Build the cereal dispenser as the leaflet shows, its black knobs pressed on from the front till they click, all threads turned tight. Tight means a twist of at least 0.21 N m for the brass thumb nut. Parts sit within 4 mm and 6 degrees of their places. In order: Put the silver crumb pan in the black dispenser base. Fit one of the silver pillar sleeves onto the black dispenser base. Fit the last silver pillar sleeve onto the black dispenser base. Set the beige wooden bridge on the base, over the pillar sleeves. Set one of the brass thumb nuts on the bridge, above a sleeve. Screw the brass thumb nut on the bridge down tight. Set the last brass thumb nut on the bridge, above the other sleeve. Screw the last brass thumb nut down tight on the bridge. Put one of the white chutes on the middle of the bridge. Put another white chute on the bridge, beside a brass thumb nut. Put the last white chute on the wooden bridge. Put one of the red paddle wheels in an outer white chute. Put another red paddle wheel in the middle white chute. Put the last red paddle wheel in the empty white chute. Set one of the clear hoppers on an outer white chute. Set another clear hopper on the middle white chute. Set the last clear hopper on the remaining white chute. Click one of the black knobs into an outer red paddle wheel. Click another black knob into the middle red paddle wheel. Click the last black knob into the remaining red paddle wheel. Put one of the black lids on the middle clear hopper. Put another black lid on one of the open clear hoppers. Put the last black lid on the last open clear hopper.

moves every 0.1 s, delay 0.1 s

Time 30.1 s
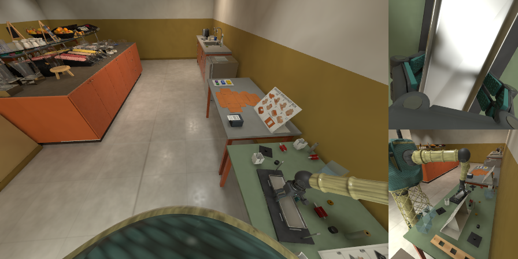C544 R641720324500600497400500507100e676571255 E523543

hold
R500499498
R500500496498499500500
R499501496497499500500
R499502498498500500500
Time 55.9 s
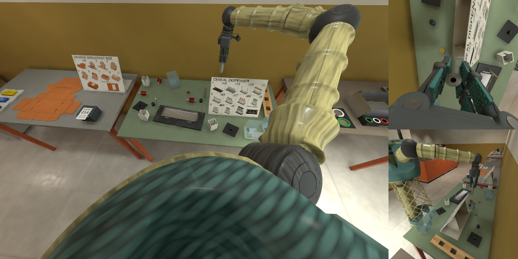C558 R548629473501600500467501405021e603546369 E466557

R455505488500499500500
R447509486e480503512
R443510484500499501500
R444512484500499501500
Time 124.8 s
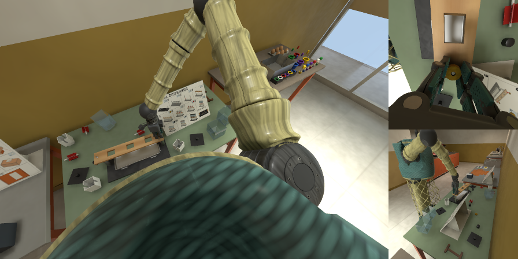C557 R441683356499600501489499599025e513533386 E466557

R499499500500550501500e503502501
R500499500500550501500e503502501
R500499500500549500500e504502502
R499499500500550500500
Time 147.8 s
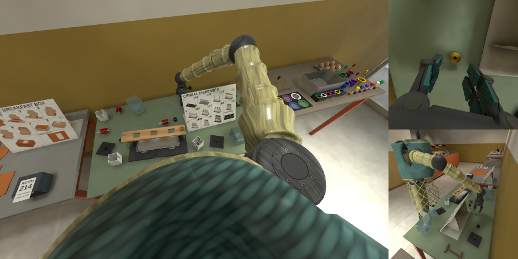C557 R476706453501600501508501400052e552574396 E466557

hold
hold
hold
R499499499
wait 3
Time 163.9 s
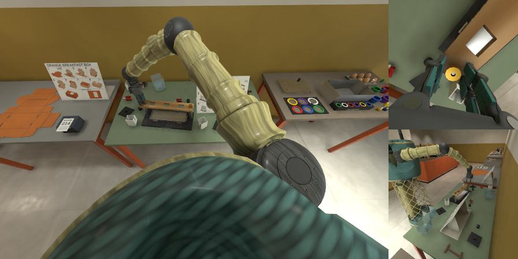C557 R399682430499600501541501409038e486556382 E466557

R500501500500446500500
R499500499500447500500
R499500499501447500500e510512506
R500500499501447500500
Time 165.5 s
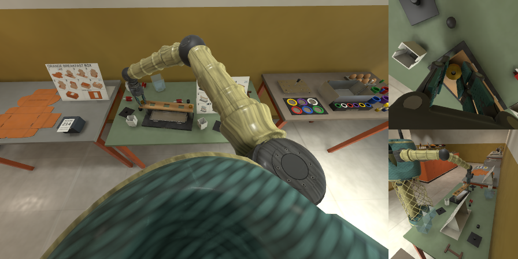C557 R398683430499600500591501541027e498571388 E466557

R501499500500554499500
R501499500500553500500
R502499501500553500500e491490495
R502499501499553500500
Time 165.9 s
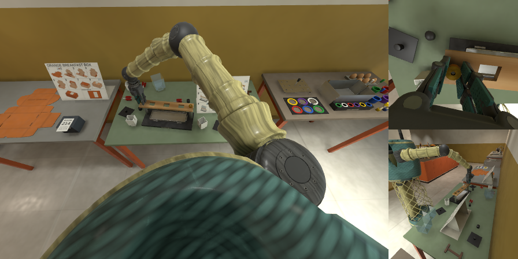C557 R398682430498600500592502462025e490560384 E466557

R502499501500553500500
R502499501500555499500
R502499501500555499500e487491493
R502499501500555500500
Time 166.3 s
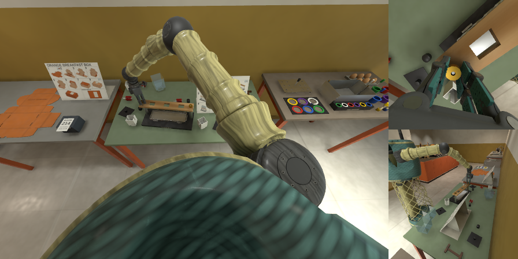C557 R398682430498600500535501406025e485555382 E466557

R502499501500556500500
R502498501499556499500
R502498501499556499500
R502498502500557500500e484490489
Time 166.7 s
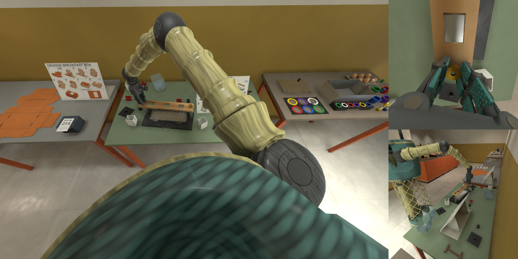C557 R398683430498600500453499412025e480551378 E466557

R502498502500558500500
R502498502500558500500
R502498502500558499500e484492487
R502498502500559499500
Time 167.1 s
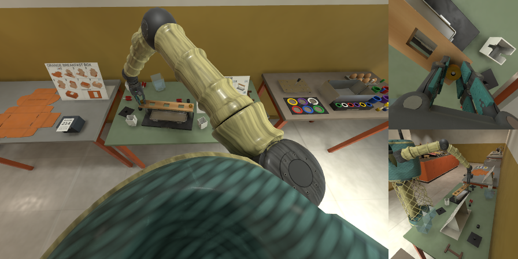C557 R398683430498600500402498479025e472547372 E466557

R503498503500559500500
R503498503500558500500
R503498503500558500500
R502498503500559500500
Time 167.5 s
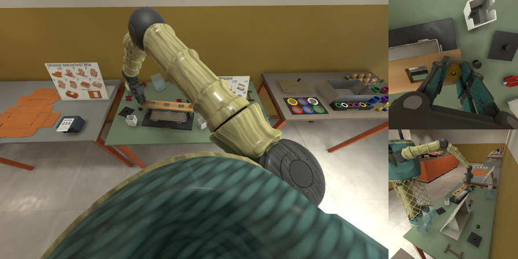C557 R398683430498600500422499563025e465545366 E466557

R502497503500555499513
R502497503500533499500
R501498502501506499500
R501501499501476500500e508500508
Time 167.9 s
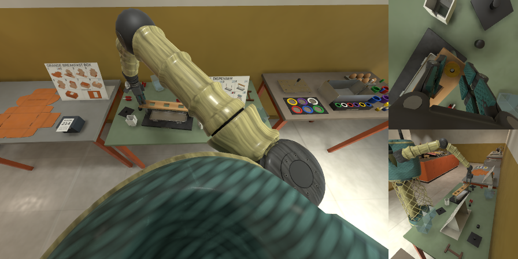C557 R399682430498600500473500596038e457545360 E466557

R500501499501453500500
R499500499501443500500
R499500499501442499500
R501500500500443499500e521504516
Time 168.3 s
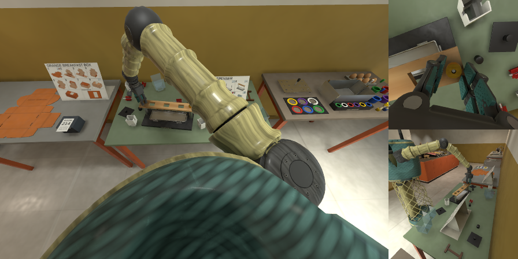C557 R398683430498600501417498556038e462545364 E466557

R500500499500443500500
R501500500500443500500
R500500499500442500500
R499500499500443500500e520508514
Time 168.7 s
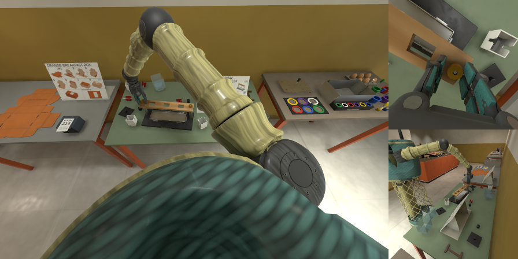C557 R399682430499600500404499473038e470547371 E466557

R499499499501443500500
R500500500501443500500
R500500500500444500500
R500500499500445500500e517512512
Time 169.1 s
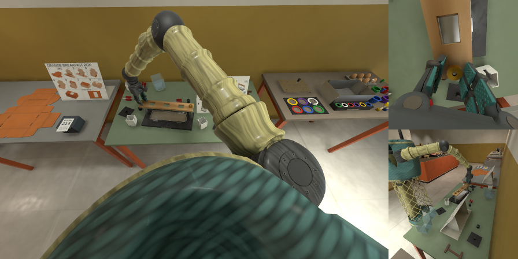C557 R398682430499600501459500409038e478550377 E466557

R500500500501446500500
R500501499501445500500
R500500499500445500500
R500499499500446500500e514512509
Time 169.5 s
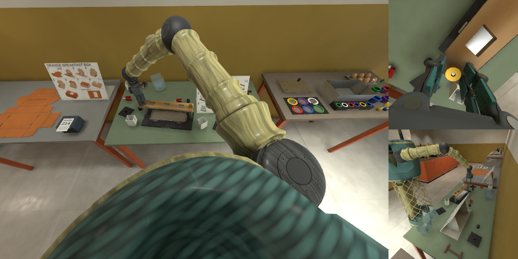C557 R399682430499600501540501408038e485554381 E466557

R500500499501447500500
R500501499501447500500e514516509
R499500499500447500500
R500500500500448500500
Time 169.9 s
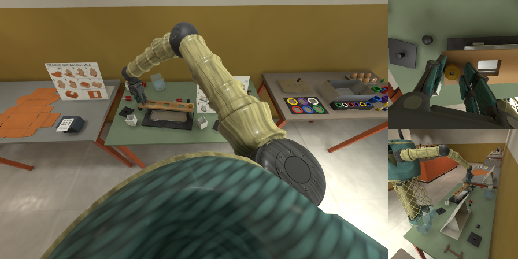C557 R399682430499600501594501466038e491560385 E466557

R500499500501447500500
R499499499501448500500e509511505
R499500498500448500500e518527509
R499501499500450500484
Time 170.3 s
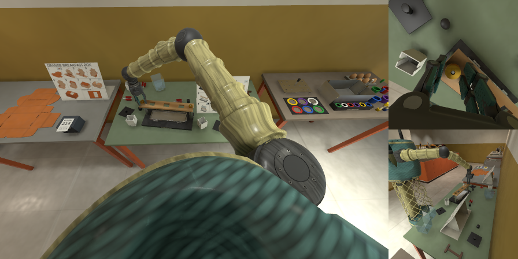C557 R399682430499600501590501544038e495565387 E466557

R500502501500466500500
R499499500500486500500
Re515522505
hold
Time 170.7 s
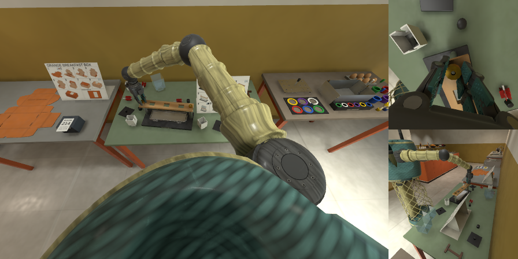C557 R399682430499600500564500576027e498571389 E466557

Re514521505
Re514521505
Re515522505
Re515522505
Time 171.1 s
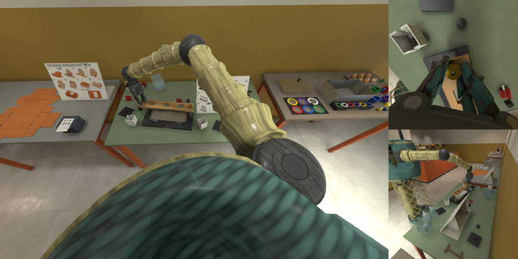C557 R399682430499600500565500576027e498571388 E466557

R500500500500502500500
R500500500500520500500e490484495
R500500500500541500500e484475492
R500500500500551500500
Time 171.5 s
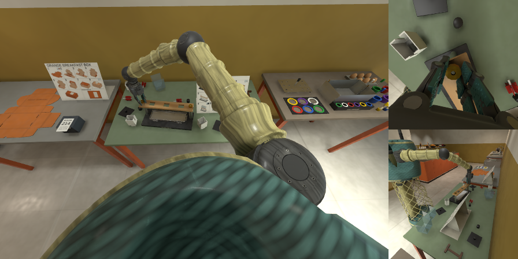C557 R398682430498600500579501561027e496568388 E466557

R501500500500553500500
R501499501500554500500e491491496
R501499501499553500500
R501499501499553500500
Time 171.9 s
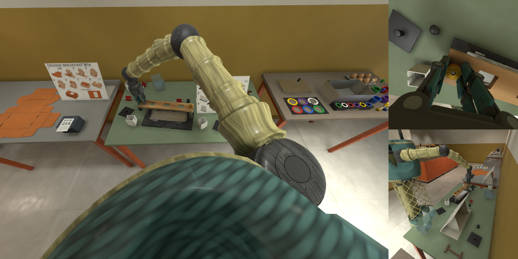C557 R398682430498600501599502485027e491561385 E466557

R501499501500553500500e489490495
R501499501500553499500
R502499501500554499500
R502499501500556500500
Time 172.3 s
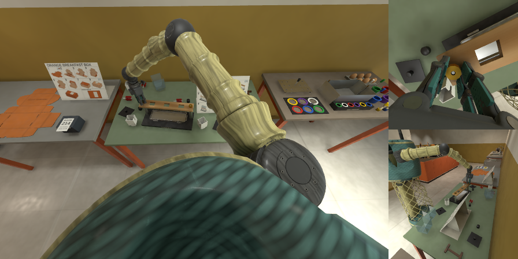C557 R398682430498600500557501418027e487557383 E466557

R502499501500556500500e489490493
R502499501499555499500
R502499501499555499500
R502499501499555500500
